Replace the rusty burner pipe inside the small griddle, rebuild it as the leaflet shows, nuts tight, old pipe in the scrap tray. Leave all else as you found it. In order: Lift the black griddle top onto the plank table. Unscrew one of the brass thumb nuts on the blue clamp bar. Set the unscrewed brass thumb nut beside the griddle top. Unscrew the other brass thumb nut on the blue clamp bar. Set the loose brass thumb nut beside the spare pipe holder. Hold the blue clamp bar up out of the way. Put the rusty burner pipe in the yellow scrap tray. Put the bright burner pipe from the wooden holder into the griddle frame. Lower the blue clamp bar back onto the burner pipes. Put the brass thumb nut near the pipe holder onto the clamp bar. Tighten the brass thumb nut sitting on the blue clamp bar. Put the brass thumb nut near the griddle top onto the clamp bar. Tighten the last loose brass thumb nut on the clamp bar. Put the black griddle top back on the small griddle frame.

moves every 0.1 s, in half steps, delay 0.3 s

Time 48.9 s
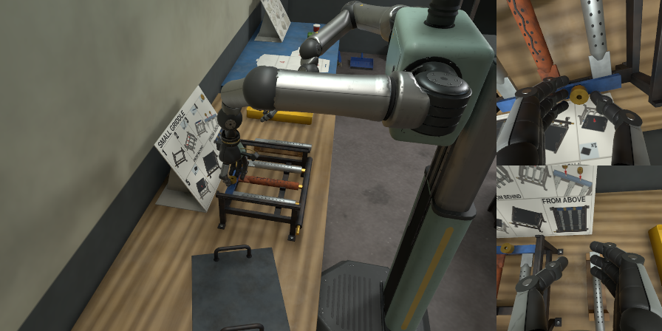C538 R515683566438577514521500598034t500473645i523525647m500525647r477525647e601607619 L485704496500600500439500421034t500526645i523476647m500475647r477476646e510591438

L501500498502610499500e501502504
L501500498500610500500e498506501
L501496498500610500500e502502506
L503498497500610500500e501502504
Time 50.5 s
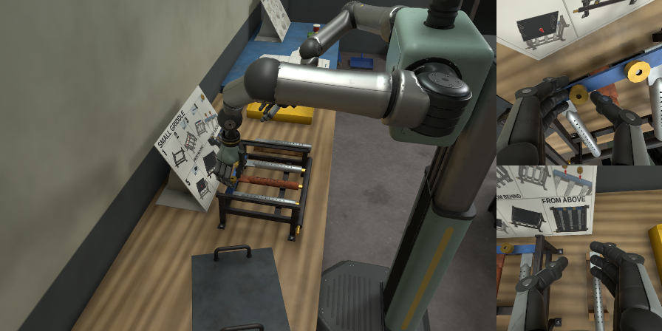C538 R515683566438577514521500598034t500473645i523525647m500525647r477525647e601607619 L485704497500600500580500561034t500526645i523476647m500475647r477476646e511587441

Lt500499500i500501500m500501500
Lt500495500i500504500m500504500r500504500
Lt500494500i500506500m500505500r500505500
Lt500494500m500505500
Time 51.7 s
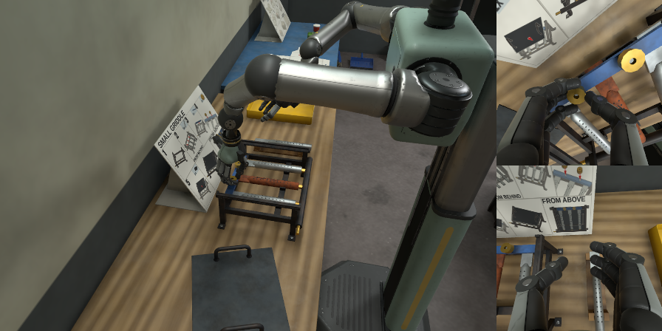C538 R516683566438577513521500598034t500473645i523525647m500525647r477525647e601607619 L486704498500600501568500573023t500515643i523496640m500475647r477496640e510589440

L499498488498386501500t500491497i500494502m500515496r500493503
L501498489498386501500t500494498i500492503m500513496r500493502
L502498491500388500500t500495499i500492503m500510498r500494502
L502498491500388500500t500495498r500495501
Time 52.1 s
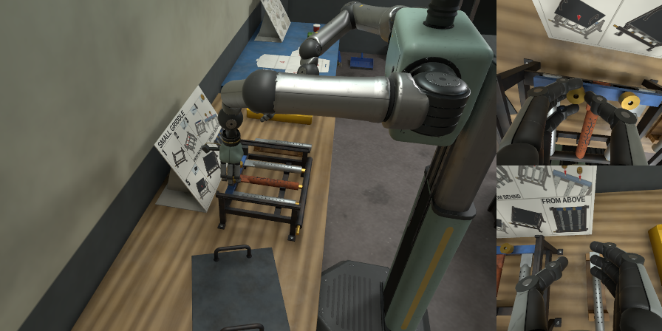C538 R515683566438577513521500598034t500473645i523525647m500525647r477525647e601607619 L485704498500600501503499600024t500517644i523495642m500476647r477493643e509594437

L504500493500388500500t500493498m500511497r500497501
L503500495500388500500t500491497i500499500m500510497r500499500
L503498495500388500500t500489496i500501500m500510497r500501500
L505500494499388498500t500487495i500502499m500511496r500502499e502510506
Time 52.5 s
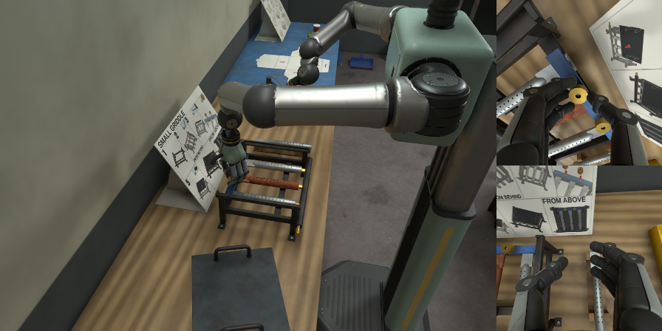C538 R515683566438577513521500598034t500473645i523525647m500525647r477525647e601607619 L485704497499600500428499569025t500520645i523487645m500478647r477486645e509601434

L505500494499388498500t500486495e502500506
L505498496500388500500i500502499m500512496r500502499e501500504
L507498496500388500500t500486495i500502500m500513496r500502500e500500506
L508498498500390500500t500485495i500502500e502502506
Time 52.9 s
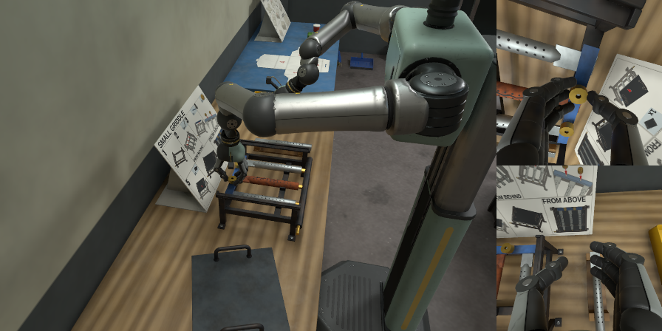C538 R515683566438577513521500598034t500473645i523525647m500525647r477525647e601607619 L485704497500600500400500493024t500520645i523487645m500478647r477487645e510605433

L506498498500390500500t500486495e502500506
L506498500500388500500t500487496e503502503
L506498500502388499500t500490496i500499500m500511496r500499500e500504506
L506498500502390499500t500492498i500497501m500510497r500498501e501506502
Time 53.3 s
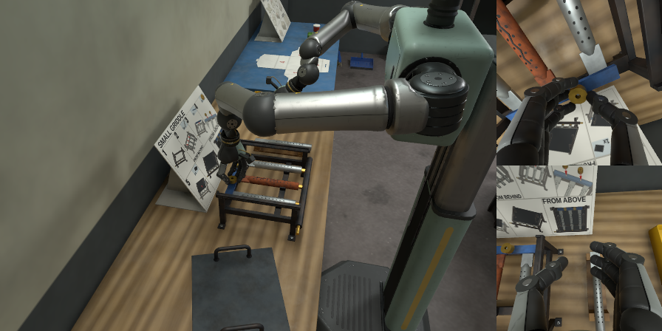C538 R515683566438577513521500598034t500473645i523525647m500525647r477525647e601607619 L485704496500600500438499422024t500519645i523489644m500478647r477489644e510605433

L506498500500388500500t500494498m500509497r500497501e500502508
L505498503500388500500i500497501r500497501e502500506
L505498503502390499500t500495499e500502506
L504498501502390499500t500494498m500510497e501500502
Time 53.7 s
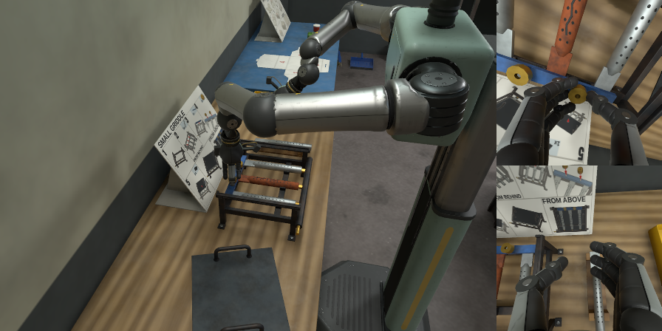C538 R515683566438577514521500598034t500473645i523525647m500525647r477525647e601607619 L485704496500600500517500401024t500519645i523488645m500477647r477488645e510605432

L504498501501390502500t500491497i500501500m500511497r500501500e501504504
L504498499501420502500
L502498499502464499500
Lm500512497
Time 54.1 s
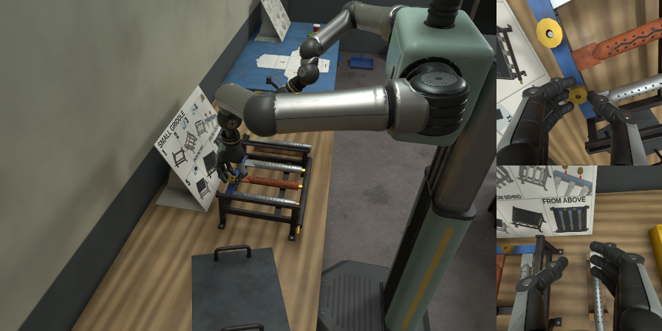C538 R515683566438577513521500598034t500473645i523525647m500525647r477525647e601607619 L485704496500600500584499446025t500520645i523486645m500478647r477486645e510605433

hold
Lt500493498i500499500m500509497r500499500
Lt500497499i500499500m500504499r500499500
Lt500500499i500499500m500500499r500499500
Lt500501500m500499500
hold
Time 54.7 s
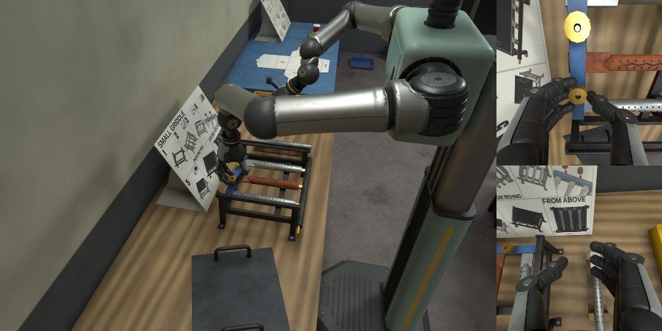C538 R515683566438577514521500598034t500473645i523525647m500525647r477525647e601607619 L486704496500600500595500470025t500520645i523487645m500477647r477486645e510606432

Lt500501500i500499500m500499500r500499500
Lt500501500i500498500m500498500r500498500
Lt500505500i500493500m500495500r500493500
Lt500505500i500491501m500497500r500492501
Lt500503500i500492501m500499500r500493501
Lm500502500
L503498497500528500500
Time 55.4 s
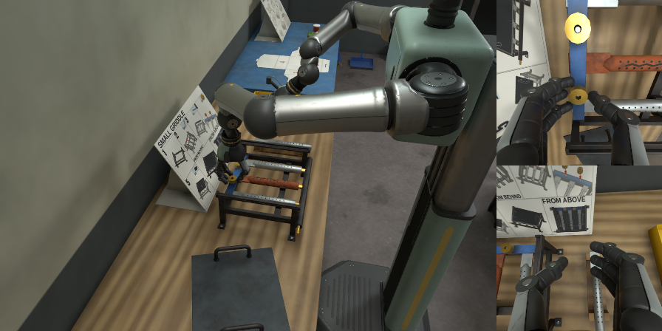C538 R515683566438577514521500598034t500473645i523525647m500525647r477525647e601607619 L486704497500600500595500470035t500525645i523481646m500473647r477480646e510606432

L503500497500574500500m500502499r500498500e498472513
L501500498500602500500i500499500e498452521
L501498498500608500500
L501496498500610500500
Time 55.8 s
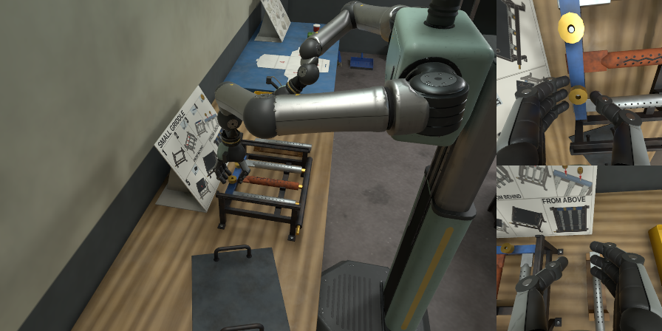C538 R515683566438577514521500598034t500473645i523525647m500525647r477525647e601607619 L486704496500600500584500446034t500526645i523477646m500474647r477476646e510604433

L501498496500610500500
L501498498502610499500
L501498498502610499500
L501498498500610500500
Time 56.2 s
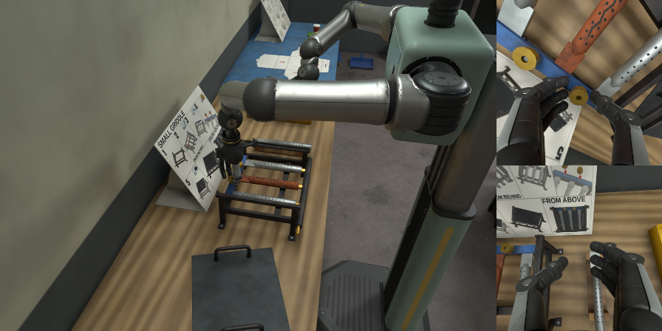C538 R515683566438577514521500598034t500473645i523525647m500525647r477525647e601607619 L486704497500600500528500404033t500526645i523476646m500475646r477475646e509598435

L501498498500608500500
L501498498500610500500
L501498498500610500500e503494512
L501498498500608500500e501506504
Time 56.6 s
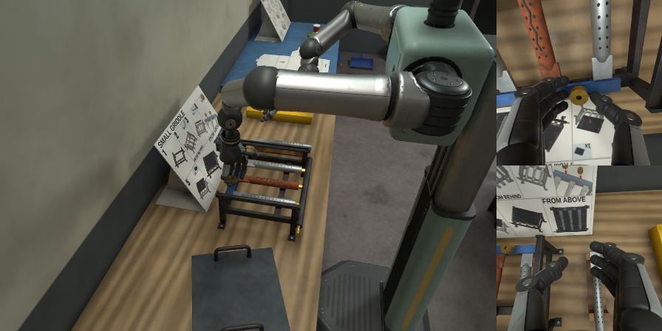C538 R515683566438577514521500598034t500473645i523525647m500525647r477525647e601607619 L485704497500600500439500421033t500526645i523476646m500475646r477475646e510591438

L501500498502608499500e500506500
L501498498502610499500e501502502
L501498498500610500500e499502502
L503498497500610500500e501506504
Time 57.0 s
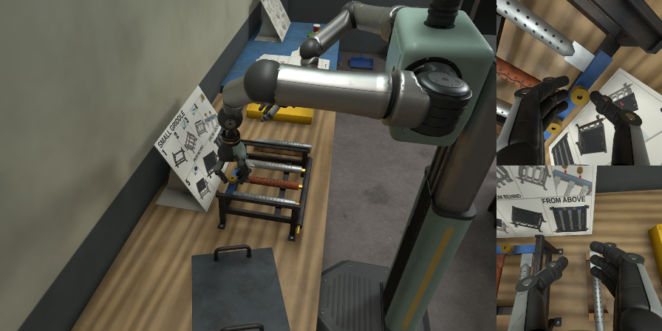C538 R515683566438577514521500598034t500473645i523525647m500525647r477525647e601607619 L485704497500600500402500481033t500526645i523476646m500475646r477475646e510589439

L503500497500610500500
L501498498500610500500e503498510
L502496499500610500500e498504501
L501498498500612500500e498506499
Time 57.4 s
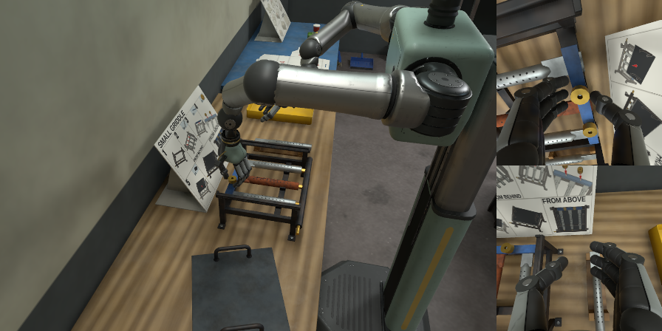C538 R515683566438577514521500598034t500473645i523525647m500525647r477525647e601607619 L485704496500600500420500560033t500526645i523476646m500475646r477475646e510589439

L501500498502610499500e502500506
L501500498502610499500e501504502
L501498498500610500500e498504501
L501498498500608500500e502506506
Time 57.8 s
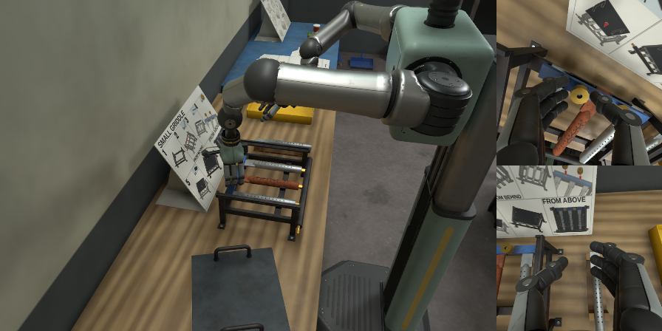C538 R515683566438577513521500598034t500473645i523525647m500525647r477525647e601607619 L485704496500600500491500600033t500526645i523476646m500475646r477475646e510589439

L501498498500610500500e503500510
L501498498500582500500
L501498498500538500500
L503498497
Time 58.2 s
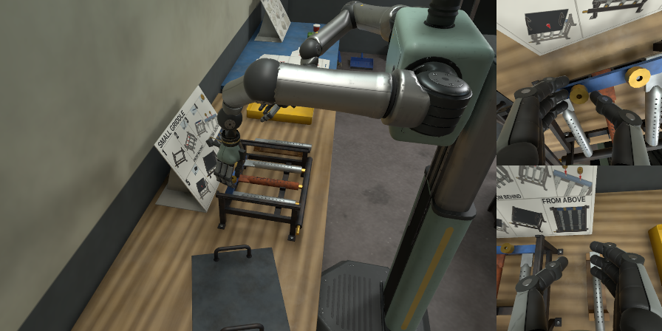C538 R515683566438577514521500598034t500473645i523525647m500525647r477525647e601607619 L485704496500600500574500567033t500526645i523476646m500475646r477475646e510589440

hold
Lt500499499
Lt500495499i500503500m500503500r500503500
Lt500495500i500504500m500504500r500504500
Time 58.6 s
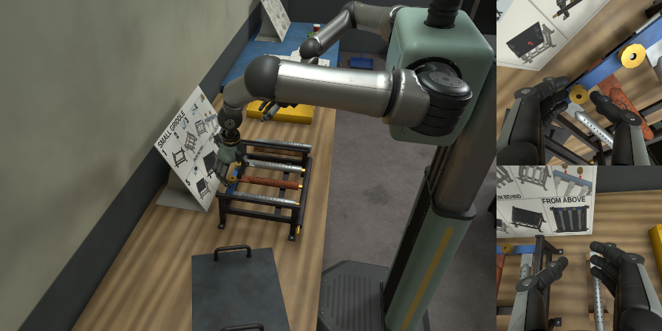C538 R515683566438577514521500598034t500473645i523525647m500525647r477525647e601607619 L485704497500600500585500553033t500526645i523476646m500475646r477475646e511587440

Li500504500m500504500r500504500
Lt500501500i500504500m500504500r500504500
Lt500499500i500501500m500500501r500501500
Lt500482493i500507498m500509497r500508498
Lt500466483i500515494m500518493r500516494
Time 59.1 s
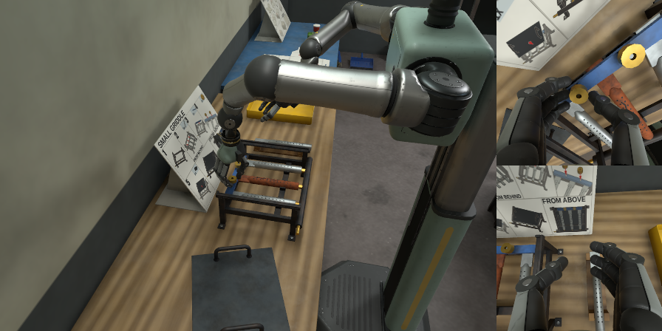C538 R515683566438577513521500598034t500473645i523525647m500525647r477525647e601607619 L485704496500600500584500554028t500523645i523481646m500478647r477480646e510587440

Lt500460474i500520491m500524490r500520491
L496498495501470502500t500466479i500513494r500513494
L492496494501426502500t500471483i500505499m500529489r500505499
L491496492500396500500t500476488i500496504m500524493r500498503
L493496490500388500500t500479491i500492505m500522494r500495504
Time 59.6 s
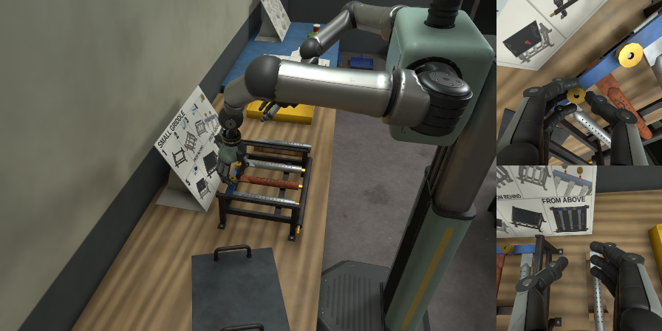C538 R516683566438577514521500598034t500473645i523525647m500525647r477525647e601607619 L486704497501600500585500553023t500516643i523493641m500475647r477494641e511588441

L495496489501388502500t500482493i500491505m500520495r500494503
L497496488501388502500t500486494m500517495r500494502
L499498488500388500500t500490496i500496501m500514496r500493502
L500498487500388500500t500493497i500497500m500512497r500493502
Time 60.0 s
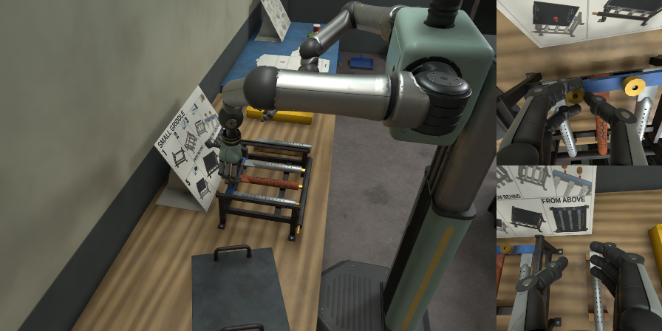C538 R515683566438577513521500598034t500473645i523525647m500525647r477525647e601607619 L486704498500600500524500597023t500516643i523494643m500475647r477496642e509595436

L501498489498386501500t500496499i500496501m500510498r500494502
L504498491498388499500t500494498m500511497
L504498493499388498500t500489496i500499500m500512497r500499500
L502500493500388500500t500486495i500502499r500501500e502516499
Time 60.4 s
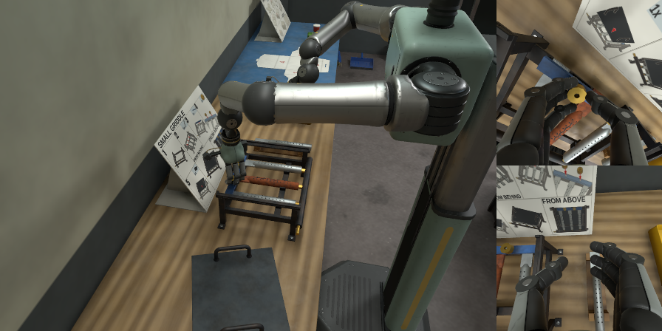C538 R515683566438577513521500598034t500473645i523525647m500525647r477525647e601607619 L485703497499600501444499583025t500519645i523488645m500477647r477488644e509602433

L504500493498388501500r500502499e502504501
L505498494498388501500t500485494i500502499m500512496r500503499e502498506
L507498496500388500500t500486495e501502504
L507498496500388500500r500501500e501500504
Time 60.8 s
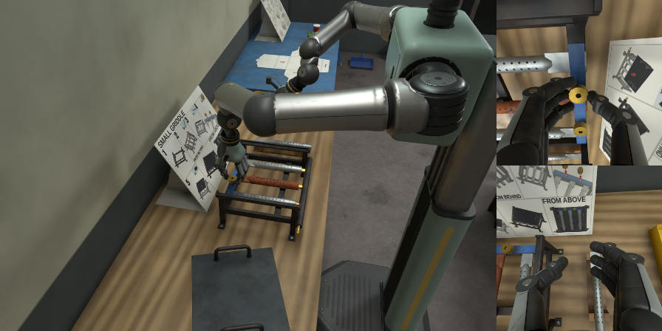C538 R515683566438577513521500598034t500473645i523525647m500525647r477525647e601607619 L485703497500600500403500524024t500520645i523487645m500478647r477486645e510605432

L507498496500390500500t500487495e500500508
L508498498500388500500e502502506
L508498500502388499500t500488496r500499500e500500506
L506498500502388499500e500502506
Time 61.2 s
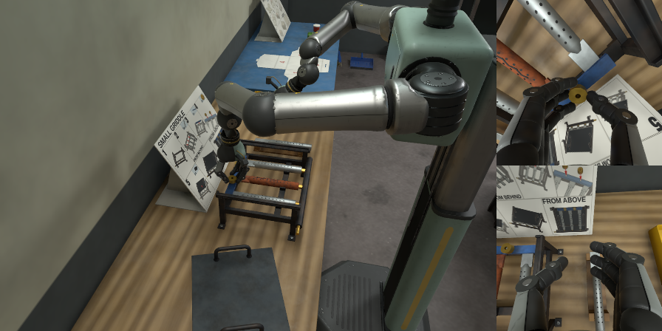C538 R515683566438577514521500598034t500473645i523525647m500525647r477525647e601607619 L485703496499600500423499436024t500519645i523488644m500478647r477489644e510605433

L506498500500390500500t500489496i500499500m500511496e502502506
L506498500500390500500i500499501m500511497e502508506
L507498502500388500500e502502506
L505498503502388499500t500487495i500501500m500513496e500498506
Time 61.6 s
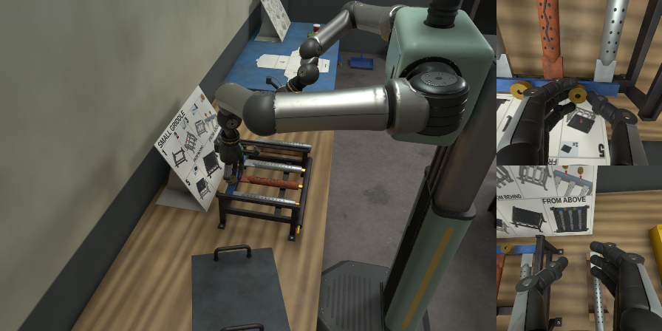C538 R515683566438577514521500598034t500473645i523525647m500525647r477525647e601607619 L485703496500600500496500400024t500519645i523488644m500478647r477488644e510605432

L505498503502390499500e500502506
L504498501500390500500
L502498501500418500500t500488496
L502498501501460502500
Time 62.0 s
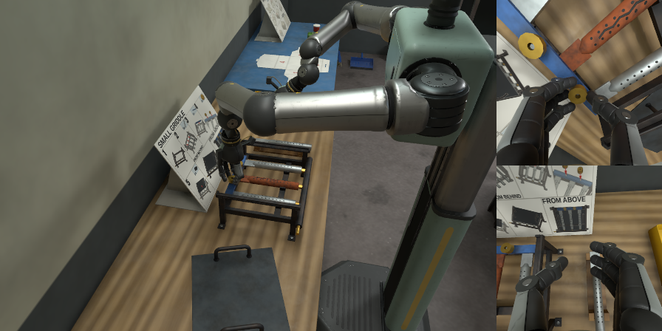C538 R515683566438577514521500598034t500473645i523525647m500525647r477525647e601607619 L485703496500600500571500430024t500519645i523488645m500478647r477488644e510605432

hold
hold
Lt500490497i500499501m500512497
Rt500501500i500499500 Lt500495498i500499500m500506498
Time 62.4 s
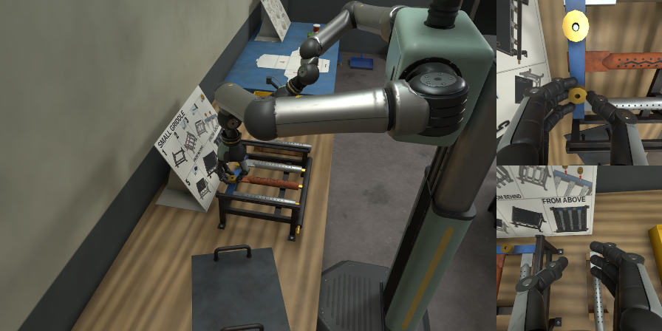C538 R515683566438577514521500598034t500473645i523525647m500525647r477525647e601607619 L486703496500600500595500470024t500519645i523488644m500477647r477488644e510607432

Lt500500499i500500499m500500501
Lt500501500i500500499m500499500r500499500
Li500499500
Lt500501500m500499499r500498500
Li500497501m500498500r500497500
Lt500505500i500493501m500495500r500493501
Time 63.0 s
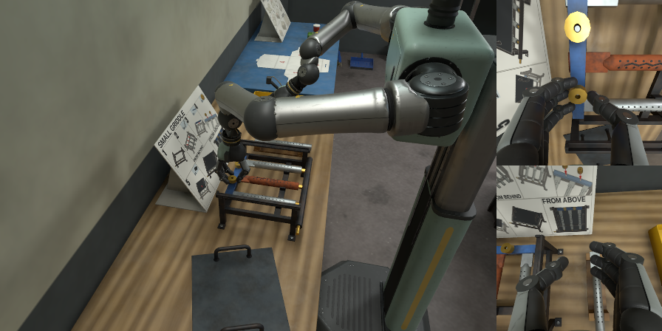C538 R515683566438577514521500598033t500474645i523524647m500525647r477525647e601607619 L486703496500600500595500470028t500521645i523488644m500476647r477487644e510607432

Lt500506500i500491502m500497500r500492502
Lt500504500i500492502m500499500r500493502
Li500494501m500502500r500495501
R499498498498506499500 L501498498500530500500m500503500
R497498497494516495500 L501498498499574498500e500476508
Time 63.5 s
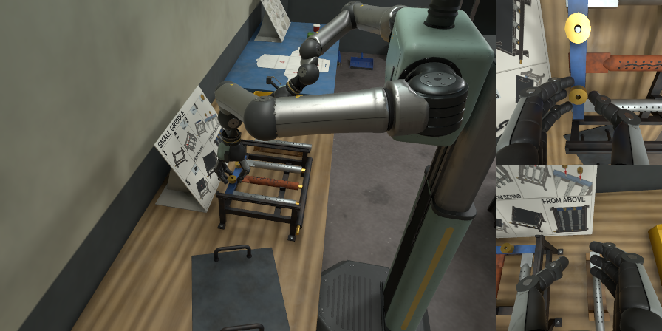C538 R515683566438577514521500598033t500474645i523524647m500525647r477525647e601607619 L486703497500600500595500470035t500525645i523482645m500472647r477481645e510607432

R494500493490524495500 L501500498501602498500i500499500r500499500e497452518
R492500494488528493500 L499498496502608499500
R493500496487532491500 L501498496500610500500
R493498496488532489500e436490473 L503498497500608500500
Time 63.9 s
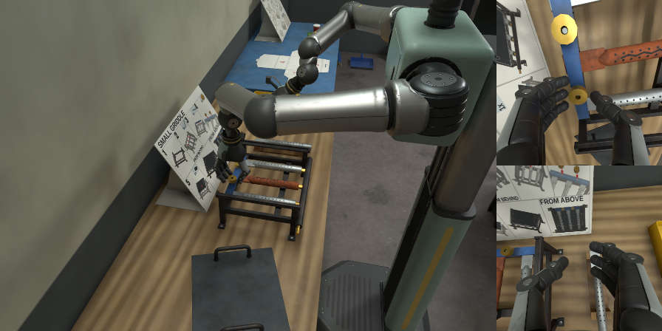C538 R515683566440578515527502596033t500474645i523524647m500525647r477525647e598607618 L486703496500600500584500446034t500526645i523476646m500475647r477476646e510605433

R492498494488534489500e434478473 L501498498500610500500
R490498495487534491500e444472473 L501498498500610500500
R492498494487534491500e451470475 L501498498500610500500
R493498496487532491500e460474476 L501496498502610499500
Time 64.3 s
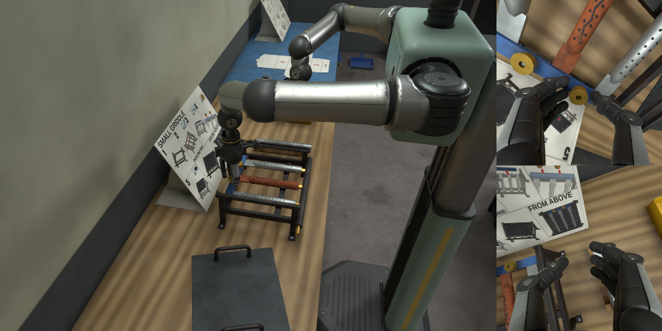C538 R513684565448584519548509587033t500474645i523524647m500525647r477525647e586607613 L485703496500600500518500402034t500526645i523476646m500475647r477476646e509597435

R493500496487532491500e464476477 L501498498502610499500
R493500496487532491500e465470479 L501498498500610500500e501494512
R492498494487532491500e467470478 L503498497500610500500e499506502
R490498495486532489500e472474481 L501498498500610500500e501508504
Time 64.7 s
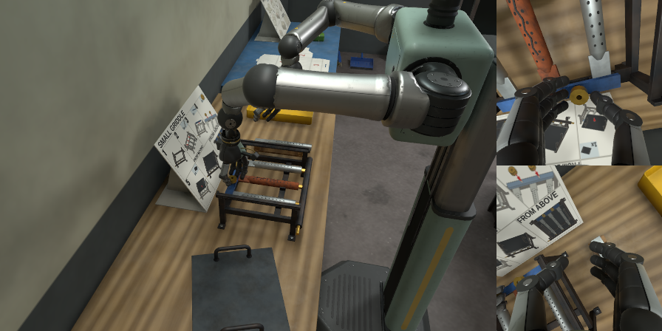C538 R511684565459589522569514571033t500474645i523524647m500525647r477525647e576601608 L485703497500600500439500421033t500526645i523476646m500475647r477476646e510590438

R490498495486532489500e473474479 L501498498500610500500e502508506
R493500496487532491500e475472480 L503500497500610500500e501506504
R493500496487532491500e478476481 L503498497500610500500e501500504
R493500498487532491500e480480483 L501498498500610500500e502498506
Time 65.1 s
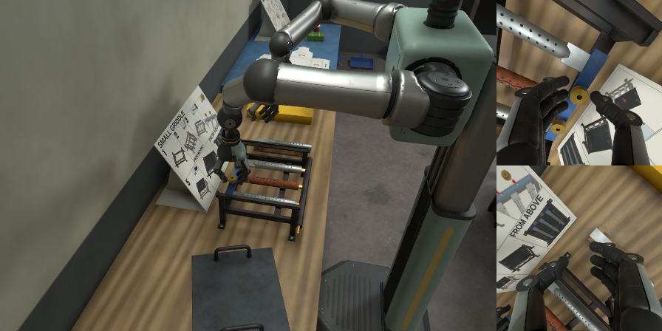C538 R509684564471593521585515551033t500474645i523524647m500525647r477525647e570594604 L485703496500600500400500492033t500526645i523476646m500475647r477476646e510589439

R493498498487532491500e483480484 L502498499502610499500e501498502
R491498496487532491500e483480484 L502498499502610499500e504502505
R493500496487532491500e485482484 L501498498500608500500e499504502
R493500496487534491500 L501498498500610500500e502508506
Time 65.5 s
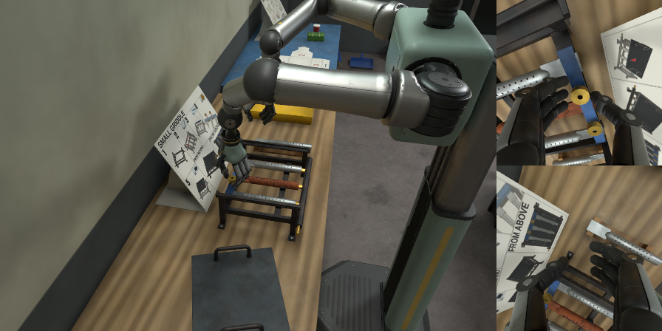C538 R507685563483597517595512527033t500474645i523524647m500525647r477525647e566589601 L485703496500600500427500568033t500526645i523476646m500475647r477476646e510588439

R491498496487532491500 L501498498500610500500e498504501
R493500496487532491500e491502490 L504498499500610500500e500502506
R493500498488530493500e490492488 L503498497500610500500e499502502
R495500497490524495500 L503500497502610499500
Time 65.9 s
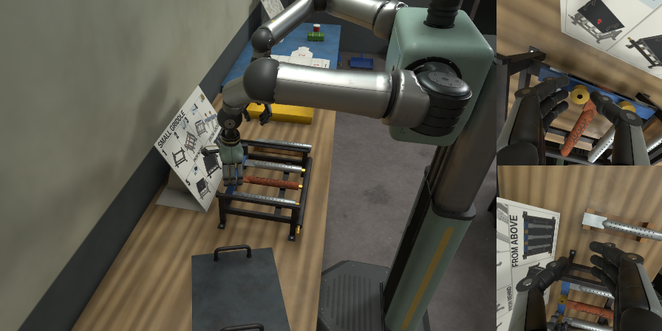C538 R505685563494599509600507498033t500474645i523524647m500525647r477525647e563586598 L485703496500600500511500599033t500526645i523476646m500475647r477476646e510588439

R497498497493516496500 L501498498502582499500
L501498498500536500500
L501498498
hold
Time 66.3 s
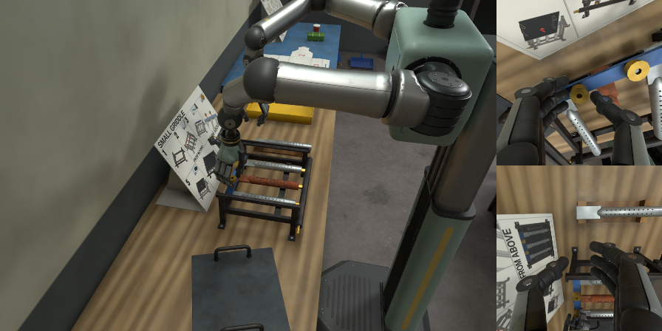C538 R503685563499600501598501479033t500474645i523524647m500525647r477525647e562585597 L485703496500600500575500566033t500526645i523476646m500475647r477476646e510587440

Lt500499500m500501500
Lt500496500i500503500m500505500r500503500
Lt500495500i500504500m500506500r500504500
Lt500495500i500504500m500506500r500504500
Lt500499500i500504500m500501499r500504500
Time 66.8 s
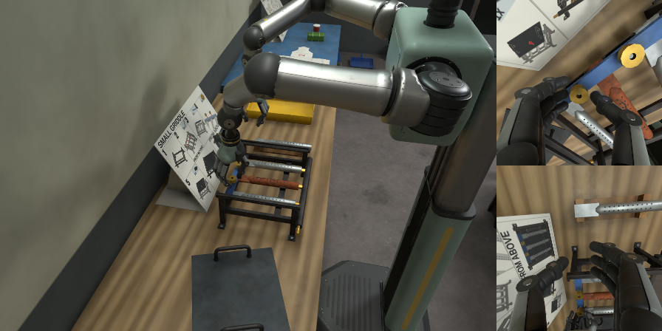C538 R503686562500600500597500477033t500474645i523524647m500525647r477525647e562585597 L485703496500600500584500554033t500526645i523476646m500476647r477476646e511586441

Lt500490497i500504499m500507498r500504499
Lt500474488i500511496m500516494r500511496
Lt500462478i500518493m500523491r500518493
Lt500466480i500514494m500524491r500514494
R501498498500526500500 L495496497501470502500t500470483i500509497m500528490r500508497
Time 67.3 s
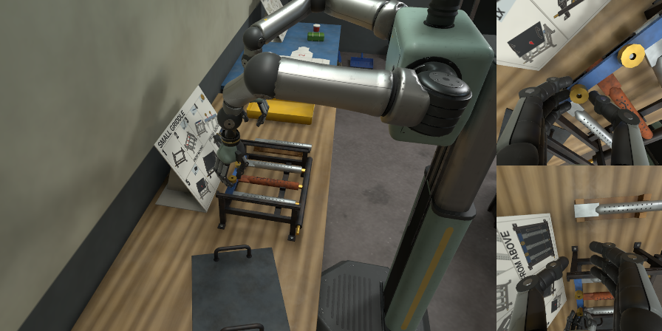C538 R503686562500600500597500477033t500474645i523524647m500525647r477525647e562585597 L485703496500600500584500554026t500523645i523481646m500478647r477481646e511586441

R501498498502568499500e498506499 L494496495501426502500t500476488i500501501m500524493r500500501
R501498498502594499500e494500493 L494496493500398500500t500480491i500498502m500522494r500496503
R501498496501600502500e497502497 L494496493500390500500t500484493i500496502m500520494r500494503
R501498496501602502500e497502497 L495498491500388500500t500487495i500495502m500518495r500494503
